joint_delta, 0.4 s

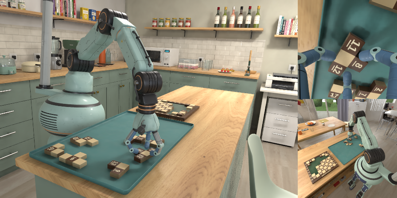R joints 115 58 76 8 48 161, -289 -554 870, -1 -1 -100, 21 98 -1, 48, tips 0 -32 133, 28 16 132, -28 16 133. Torso joints 291. Base. Camera -940 -890 1245, 87 44 -24, 46 -89 5

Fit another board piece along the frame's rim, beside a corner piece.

R499504502501494499501t500500500i500500500m500500500
